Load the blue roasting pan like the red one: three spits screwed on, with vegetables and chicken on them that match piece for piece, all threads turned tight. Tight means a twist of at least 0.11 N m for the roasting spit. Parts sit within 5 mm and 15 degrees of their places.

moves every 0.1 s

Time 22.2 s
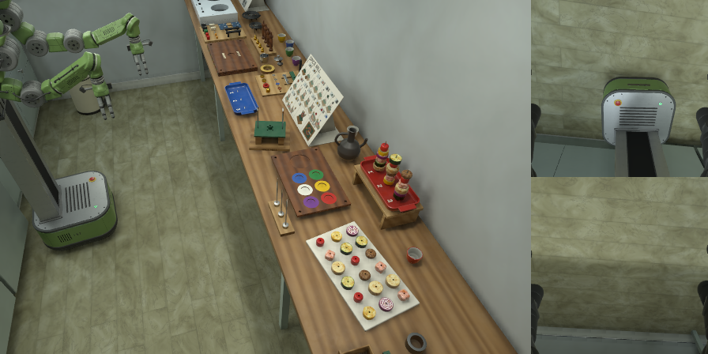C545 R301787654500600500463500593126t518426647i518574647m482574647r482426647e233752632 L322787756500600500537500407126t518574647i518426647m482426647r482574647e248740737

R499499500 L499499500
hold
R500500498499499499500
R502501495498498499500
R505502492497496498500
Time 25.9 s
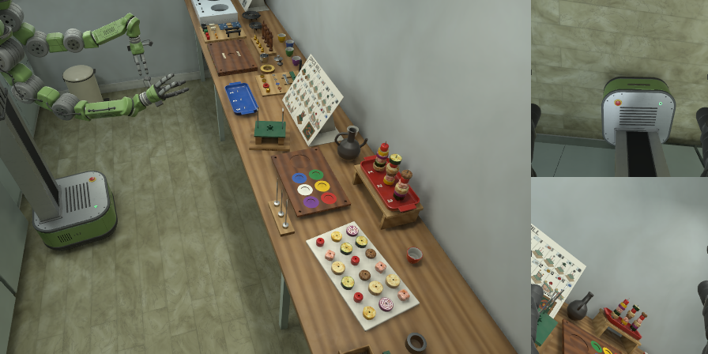C545 R404732622591462518487433427126t518426647i518574647m482574647r482426647e270762622 L322787756500600500537500407126t518574647i518426647m482426647r482574647e248739737

R490477524464489480500
R488478527463489479500
R488483529462489479500
R488489532460488480500
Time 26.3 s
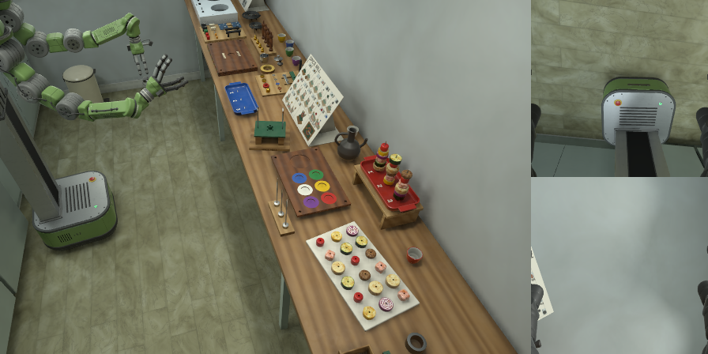C545 R399723636571460558469409474126t518426647i518574647m482574647r482426647e278759617 L322787756500600500537500407126t518574647i518426647m482426647r482574647e248739737

R488496533459487481500
R490504531458487484500
R492511525457487487500
R493517516456487490500
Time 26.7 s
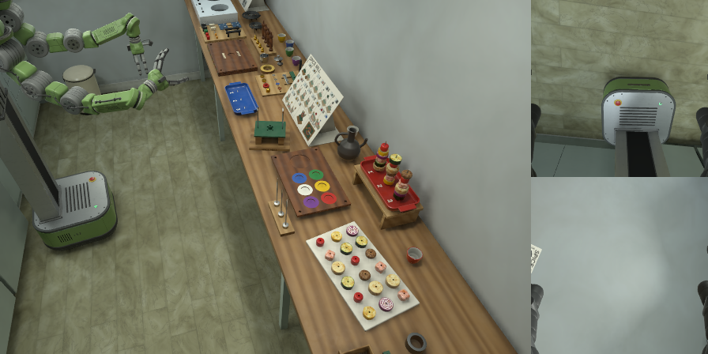C545 R395727648551493586449417523126t518426647i518574647m482574647r482426647e288748613 L322787756500600500537500407126t518574647i518426647m482426647r482574647e248739737

R494520506457488492500
R494521495459489495500
R494519485460490497500
R495516477462491499500
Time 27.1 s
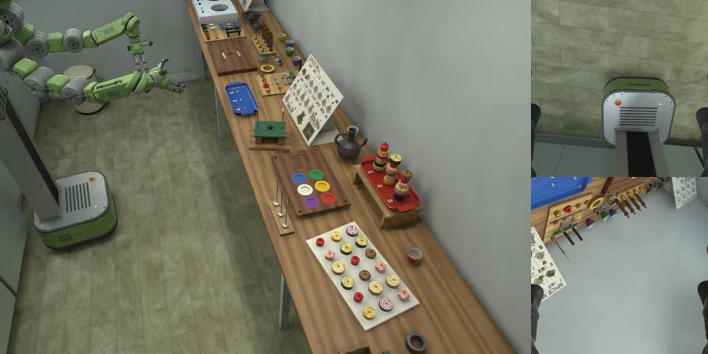C545 R393738644538542582438446556126t518426647i518574647m482574647r482426647e296734611 L322787756500600500537500407126t518574647i518426647m482426647r482574647e248739737

R494512471465492500500
R493507467467493501500
R493503465470495501500
R492499465473496502500
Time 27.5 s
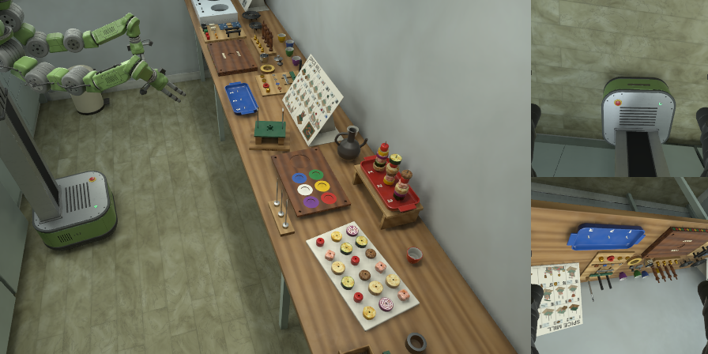C545 R391743629530576558432474569126t518426647i518574647m482574647r482426647e300721610 L322787756500600500537500407126t518574647i518426647m482426647r482574647e248739737

R491496465475496503500
R491493468478497503500
R492492472482498503500
R492492475485498503500
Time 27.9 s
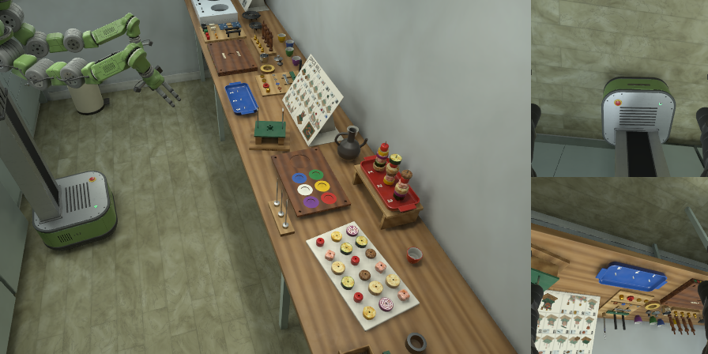C545 R388740614524591534430492571126t518426647i518574647m482574647r482426647e302712610 L322787756500600500537500407126t518574647i518426647m482426647r482574647e248739737

R492492479487498502500
R493493484490499502500
R495494490493500502500
R496496495496500501500
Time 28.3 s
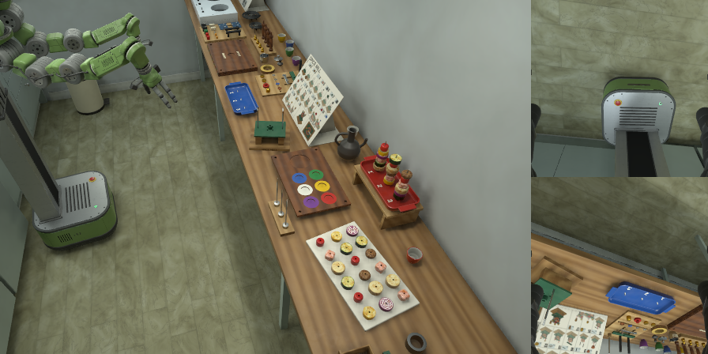C545 R386738607521595522429499571126t518426647i518574647m482574647r482426647e303707610 L322787756500600500537500407126t518574647i518426647m482426647r482574647e248739737

R497498499
R497498500
hold
hold
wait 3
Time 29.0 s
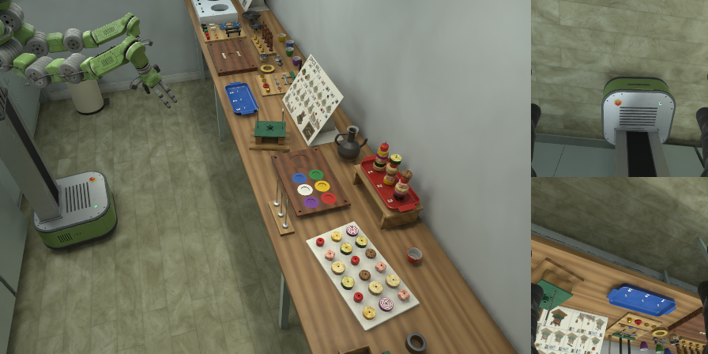C545 R386738607521596521429500570126t518426647i518574647m482574647r482426647e303707610 L322787756500600500537500407126t518574647i518426647m482426647r482574647e248739737

R495498502
hold
hold
hold
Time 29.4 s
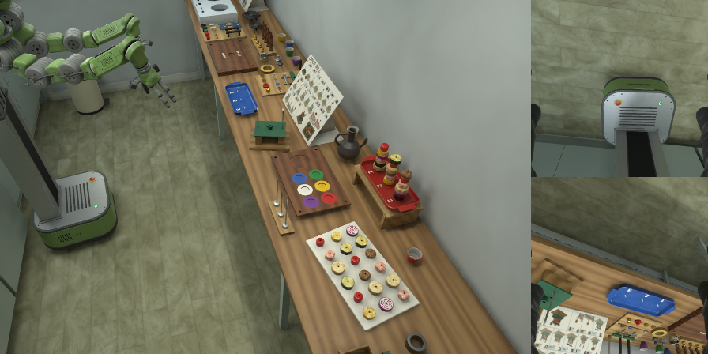C545 R385738607521596521429500571126t518426647i518574647m482574647r482426647e302708610 L322787756500600500537500407126t518574647i518426647m482426647r482574647e248739737

L490499524500495500500
L481500550500489500500
L471500569500485500500
L462499580500482500500
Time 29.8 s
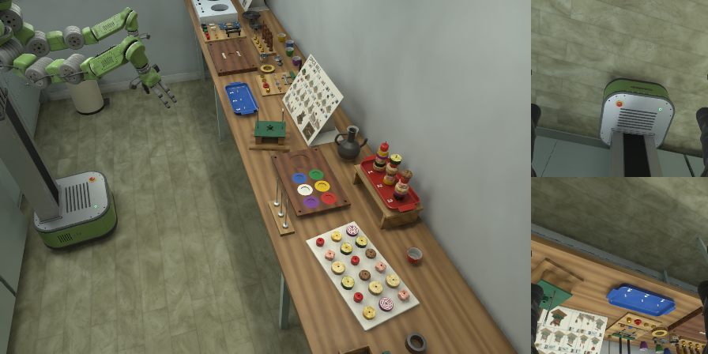C545 R385738607521596521429500570126t518426647i518574647m482574647r482426647e302707610 L314787778500600500552500415126t518574647i518426647m482426647r482574647e245739745

L450499588500479500500
L438499591500477500500
L424499591501475500500
L412499590501474500500
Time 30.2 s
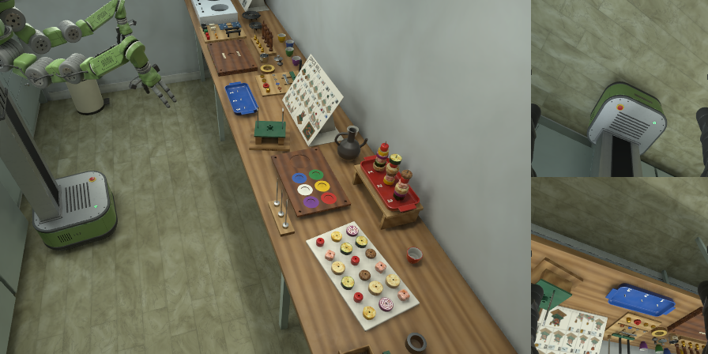C545 R385738607520596521429500570126t518426647i518574647m482574647r482426647e302707610 L286787818500600499579499438126t518574647i518426647m482426647r482574647e234739763

L398499584501473500500
L387499576501472501500
L379500563501472501500
L373500551501471501500
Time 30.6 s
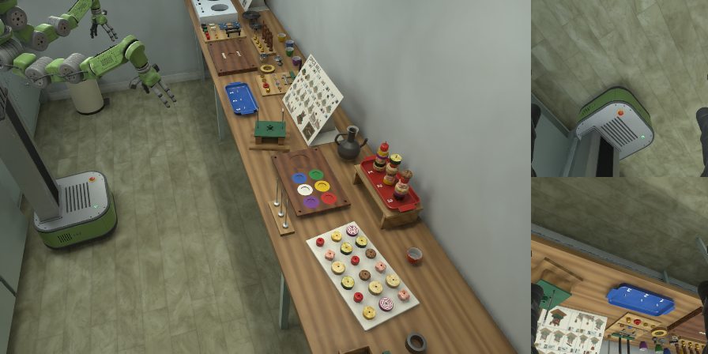C545 R385738607521596521429500570126t518426647i518574647m482574647r482426647e302707610 L237787850501600499597499476126t518574647i518426647m482426647r482574647e213739778

L372499536501472501500
L373499523501473501500
L378499509500474501500
L386499498500476501500
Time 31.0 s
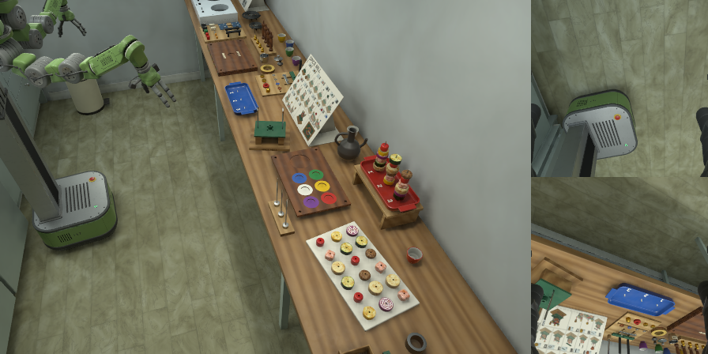C545 R385737607521596521429500570126t518426647i518574647m482574647r482426647e302707610 L184787859501600499599499516126t518574647i518426647m482426647r482574647e188739783

L397499489500479501500
L408499483500481501500
L424499481501484501500
L441499482501487501500
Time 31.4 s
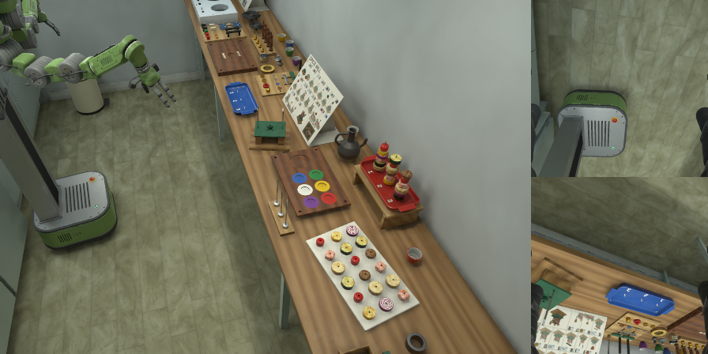C545 R385737607521596521429500570126t518426647i518574647m482574647r482426647e303707610 L146787853501600500591499542126t518574647i518426647m482426647r482574647e170739781

L467499488500493501500
L489499496
hold
L501500500500500501500
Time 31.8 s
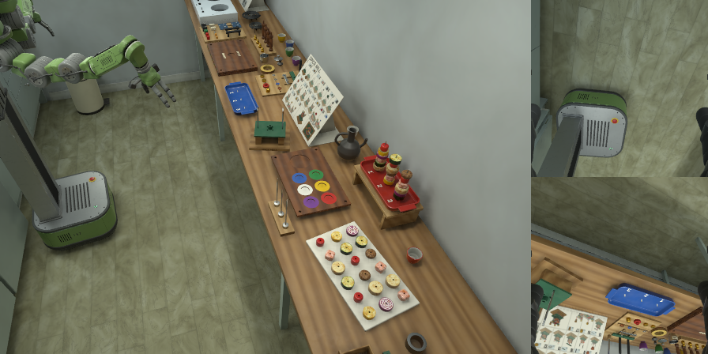C545 R385738607521596521429500571126t518426647i518574647m482574647r482426647e303707610 L141787851501600500589499545126t518574647i518426647m482426647r482574647e166739780

hold
hold
B502499500
B506498499
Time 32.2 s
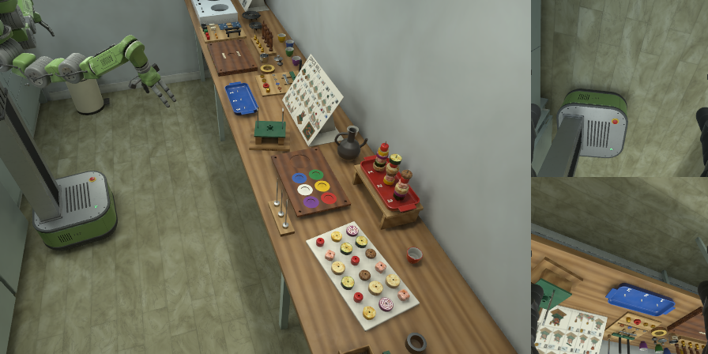C545 R385737607521596521429500571126t518426647i518574647m482574647r482426647e303707610 L141787851500600500589500545126t518574647i518426647m482426647r482574647e167739780

B511496499
B516494499
B521492499
B525490498
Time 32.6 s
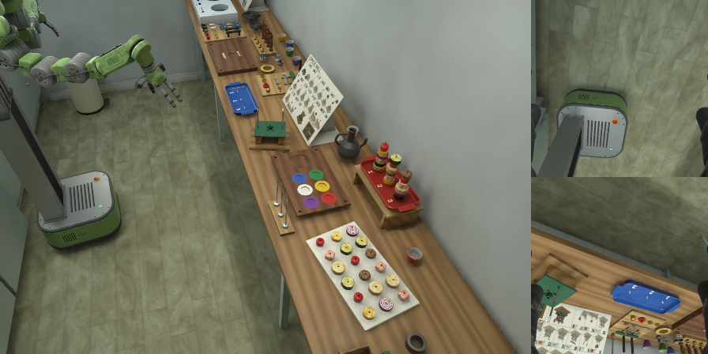C545 R391737607521596521429500571126t518426647i518574647m482574647r482426647e310707610 L148787851500600500589500545126t518574647i518426647m482426647r482574647e174739780

B529488498
B533487497
B536486497
B540484497
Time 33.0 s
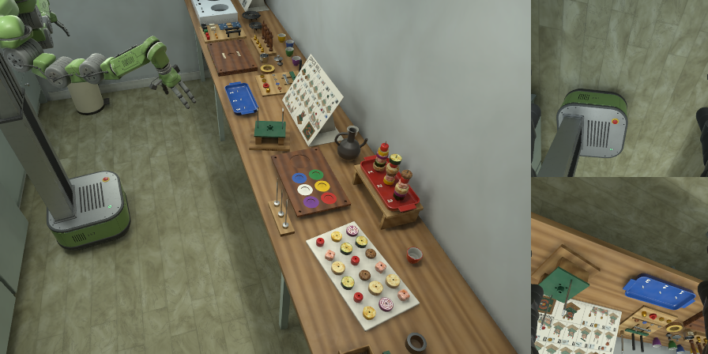C545 R408737605521596521430500571126t518426647i518574647m482574647r482426647e324707609 L168787851500600500590500544126t518574647i518426647m482426647r482574647e190739780

B543483497
B546482497
B549481496
B552479496
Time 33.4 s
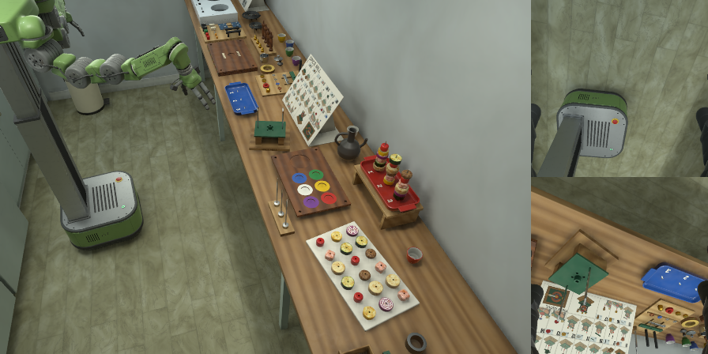C545 R430737603521596521431500572126t518426647i518574647m482574647r482426647e345707608 L192787852500600500590500543126t518574647i518426647m482426647r482574647e213739780

B554478496
B556478496
B558478496
B559477496
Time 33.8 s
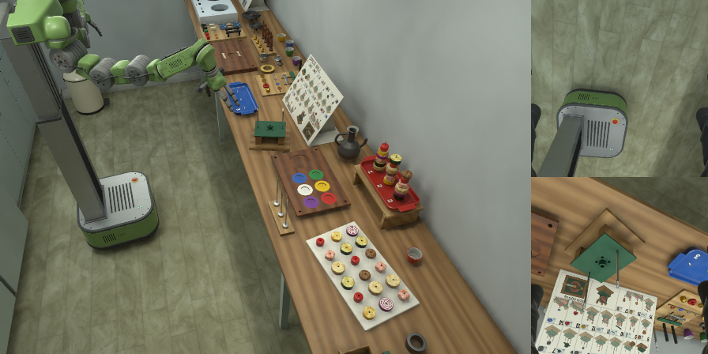C545 R453738600521596520431500573126t518426647i518574647m482574647r482426647e371707606 L217787851500600500591500542126t518574647i518426647m482426647r482574647e240739779

B559476496
B560476495
B561476495
B561476495
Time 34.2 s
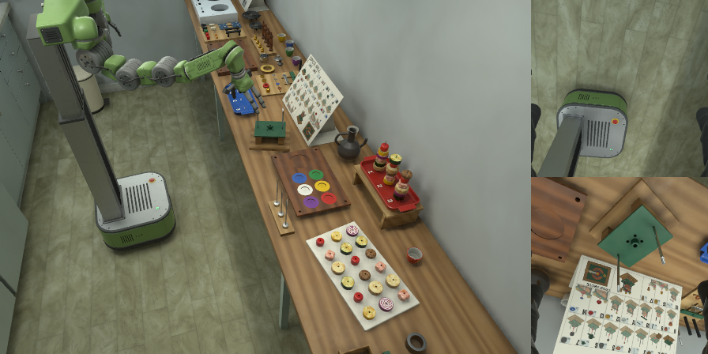C545 R483737595522596520433500574126t518426647i518574647m482574647r482426647e398707603 L252787851500600500591500541126t518574647i518426647m482426647r482574647e270739778

B559477496
B559477496
B558477496
B556478496
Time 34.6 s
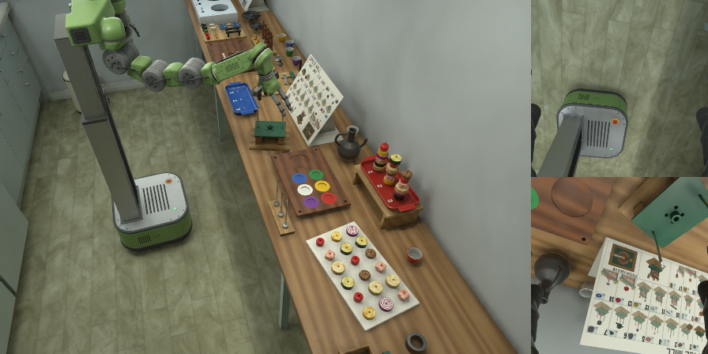C545 R510738592522596520434500575126t518426647i518574647m482574647r482426647e425707600 L281787850500600500592500540126t518574647i518426647m482426647r482574647e299739777

L499499499 B554479496
B552479496
B549480496
B546482496
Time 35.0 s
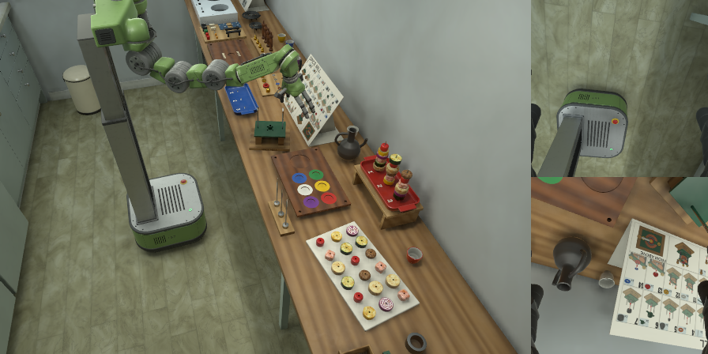C545 R533738588522596520434500576126t518426647i518574647m482574647r482426647e448707597 L308787848500600500592500539126t518574647i518426647m482426647r482574647e325739776

B543483497
B541484497
B537486497
B532488498
